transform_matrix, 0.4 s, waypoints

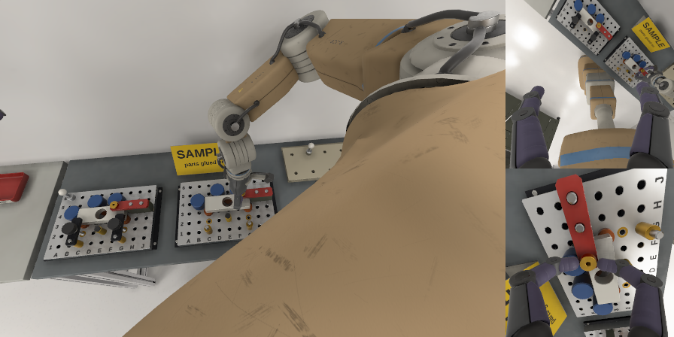R 271 -245 69, 0 -1 -100, -53 85 0, 22, tips 0 -22 130, 0 17 131. L 402 77 527, 0 0 -100, 0 -100 0, 126, tips 0 75 146, 0 -74 147. Base. Head -49 60. Camera 59 -52 722, 33 -37 -87, -75 -66 0
right matrix: -0.847 -0.532 -0.002 0.271 -0.532 0.847 -0.006 -0.245 0.005 -0.004 -1.000 0.069; gripper: 0.022; thumb: 0.000 -0.022 0.130; index: 0.000 0.017 0.131
left matrix: 1.000 -0.001 -0.003 0.402 -0.001 -1.000 0.003 0.077 -0.003 -0.003 -1.000 0.527; gripper: 0.126; thumb: 0.000 0.075 0.146; index: 0.000 -0.074 0.147
base: 0.000 0.000 0.000
head: -0.852 1.049

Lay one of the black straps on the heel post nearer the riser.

right matrix: -0.847 -0.532 -0.001 0.271 -0.532 0.847 -0.006 -0.245 0.004 -0.004 -1.000 0.069; gripper: 0.036; thumb: 0.000 -0.026 0.130; index: 0.000 0.026 0.131
left matrix: 1.000 -0.001 -0.002 0.402 -0.001 -1.000 0.002 0.077 -0.002 -0.002 -1.000 0.527
